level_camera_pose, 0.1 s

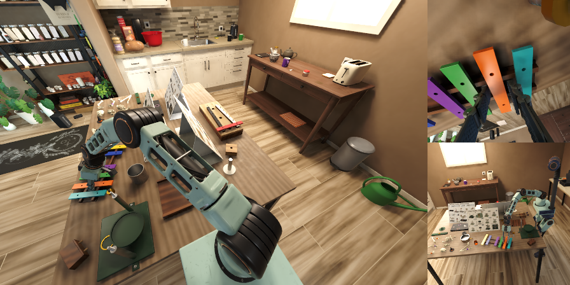R -609 661 359, -50 87 -6, 12 1 -99, 38. Base. Camera 1494, 0 71 70, 100 0 0
R348665340450587494512501401038 B500500500

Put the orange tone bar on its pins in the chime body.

R348665340450587494512501401000
